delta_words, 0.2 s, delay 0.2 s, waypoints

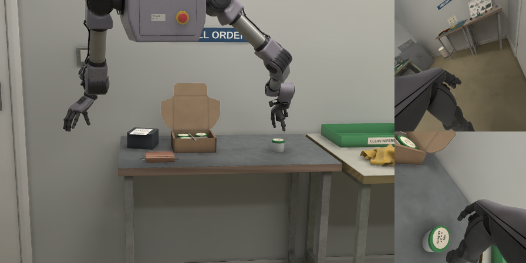R 407 549 2566, 20 98 6, -29 0 96, 46, tips 15 5 125, 24 88 126, 5 44 74, -11 40 66, -27 38 60. L -539 520 2408, -5 99 12, 73 -4 69, 96, tips 15 12 123, 26 -105 124, 5 -106 125, -16 -106 122, -40 -102 103. Base. Camera 671, 0 22 98, 100 -1 0

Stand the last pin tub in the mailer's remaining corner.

R left 1 down 47 tipaway 0 open 6t500497500i500503500m500500500r500500500l500500499 L up 1t500500500i500500500m500500500 B500500500
